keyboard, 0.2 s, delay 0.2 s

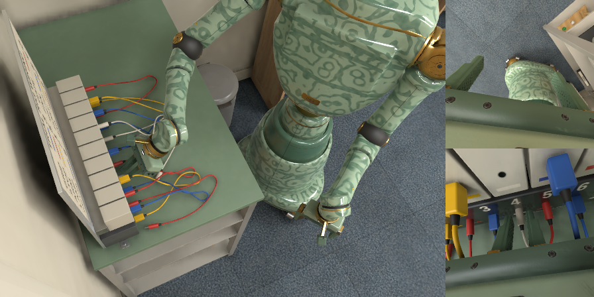R -196 1143 473, -65 70 -30, -42 0 91, 21. L 386 1252 358, 0 100 0, -87 0 50, 110. Base. Camera 2041, 7 89 44, 100 -8 0

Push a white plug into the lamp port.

R> d11 r2 w5 q5
